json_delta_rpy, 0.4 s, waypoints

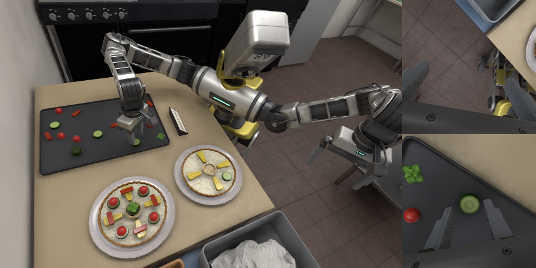R 414 -173 49, 0 1 -100, 98 21 0, 43. L 292 413 235, 0 0 -100, 0 -100 0, 110. Base. Camera 772 235 675, -61 -27 -74, -54 83 14

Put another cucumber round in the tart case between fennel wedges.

{"right": {"position": {"x": 1.2, "y": -4.0, "z": -2.4}, "rotation": {"roll": -0.2, "pitch": -0.1, "yaw": 0.0}}, "left": {"position": {"x": 0.0, "y": 0.2, "z": 0.0}}, "base": {"forward": -0.1, "left": 0.0, "turn_left": 0.0}}
